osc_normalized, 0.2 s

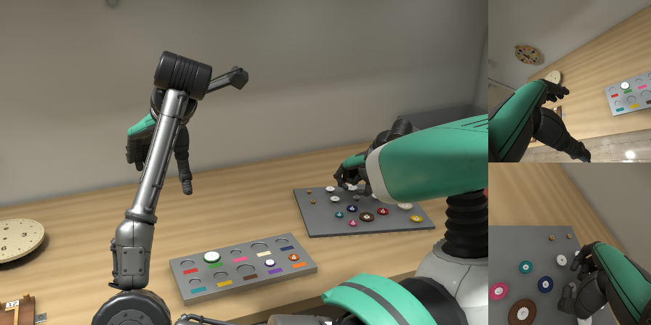R 604 -303 885, 1 1 -100, 98 21 1, 15, tips 17 26 106, 17 68 108, 6 43 74, -10 40 66, -22 39 59. L 467 284 1185, 0 0 -100, -100 0 0, 96, tips 15 12 123, 21 -106 124, 4 -106 125, -13 -107 122, -28 -104 102. Base. Camera -242 613 1578, 75 -50 -44, -57 -82 -3

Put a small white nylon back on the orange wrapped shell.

[0.038, -0.120, -0.061, 0.003, 0.007, -0.024, 0.69, 0.000, 0.000, 0.000, 0.000, 0.000, 0.000, 0.000, 0.000, 0.000, 0.000, 0.000, 0.000, 0.000, 0.000, 0.000, 0.000, 0.000, 0.000, 0.000, 0.000, 0.000, -1.00, 0.000, 0.000, 0.000, 0.000, 0.000, 0.000, 0.000, 0.000, 0.000, 0.000, 0.000, 0.000, 0.000, 0.000, 0.000, 0.000, 0.000, 0.000]
